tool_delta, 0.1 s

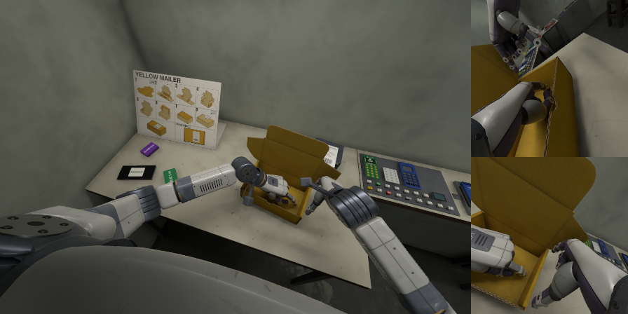R 263 569 272, -14 99 8, 48 0 88, 72, tips 15 -12 123, 15 105 124, 7 44 74, -10 40 66, -22 39 59. L 166 667 305, 20 98 -3, -97 21 11, 0, tips 32 -78 94, 29 -110 121, 5 -40 64, -10 -38 59, -22 -37 54. Head 18 52. Camera 1533, 0 79 61, 100 0 0

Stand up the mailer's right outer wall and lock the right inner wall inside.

R487500525500516500499t501501501i500500500m500500500r500500500l501500500 L500499500500500502501t500500500i500499500m500500500r500500500l500500500
